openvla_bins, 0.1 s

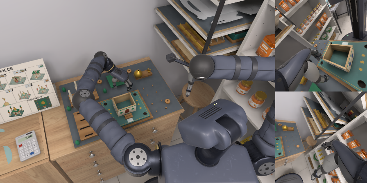R 219 -33 833, -2 61 79, 47 -69 55, 96, tips 15 -12 123, 21 106 124, 4 106 125, -13 107 122, -28 104 102. L -91 -21 1224, 3 64 77, -97 -18 19, 61, tips 15 -9 124, 24 -85 126, 7 -85 125, -10 -40 66, -21 -39 60. Base. Camera 1077, 2 -61 -79

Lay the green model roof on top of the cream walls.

128 128 128 128 128 128 255 128 128 128 128 128 128 128 128 128 128 128 128 128 128 128 126 123 134 129 120 117 163 128 128 128 128 128 128 128 128 128 128 128 128 128 128 128 128 128 128
